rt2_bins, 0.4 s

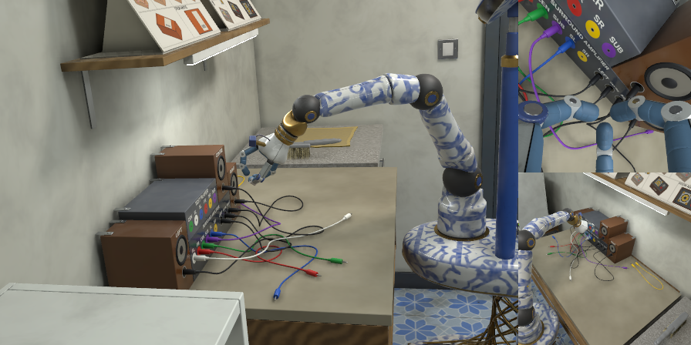R 598 345 178, 66 10 -74, 39 -89 23, 15, tips 0 -15 133, 13 8 133, -13 8 133. Base. Camera -1 1779 687, 35 -89 -30, -94 -34 -8

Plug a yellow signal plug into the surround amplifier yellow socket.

0 128 128 128 128 128 128 229 128 128 128 128 128 128 128 128 128 140 40 128
